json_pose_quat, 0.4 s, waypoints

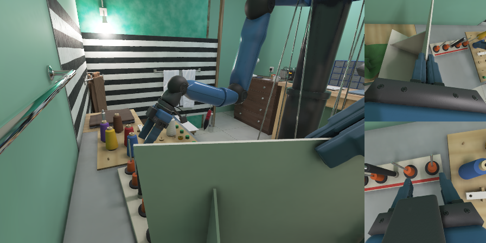R 579 -362 146, 54 -21 -82, -36 -93 0, 58. L 710 133 353, 41 -60 -69, -70 -69 18, 7. Base. Camera 937 132 443, -70 -62 -36, -67 74 2
{"right": {"position": [0.579, -0.362, 0.146], "rotation": [0.054, 0.937, -0.175, 0.298], "gripper": 0.058}, "left": {"position": [0.710, 0.133, 0.353], "rotation": [0.228, 0.860, -0.322, 0.324], "gripper": 0.007}, "base": [0.000, 0.000, 0.000]}

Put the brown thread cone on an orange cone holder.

{"right": {"position": [0.525, -0.501, 0.162], "rotation": [0.069, 0.931, -0.220, 0.285]}, "left": {"position": [0.710, 0.133, 0.354], "gripper": 0.000}}
